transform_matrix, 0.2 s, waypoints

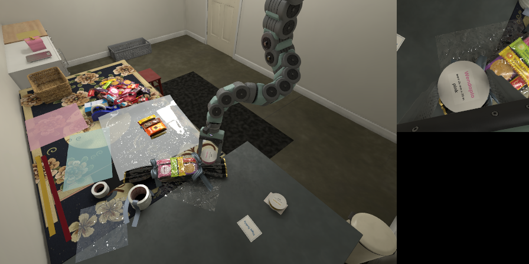R 522 32 190, 32 20 -93, 52 -86 0, 82. Base. Camera 952 420 976, -47 -50 -73, -73 68 0
matrix: 0.793 0.515 0.324 0.522 0.477 -0.857 0.196 0.032 0.379 -0.001 -0.926 0.190; gripper: 0.082
base: 0.000 0.000 0.000

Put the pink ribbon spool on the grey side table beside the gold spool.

matrix: 0.793 0.515 0.325 0.522 0.477 -0.857 0.196 0.032 0.379 0.000 -0.925 0.190; gripper: 0.073
base: 0.003 0.042 0.009
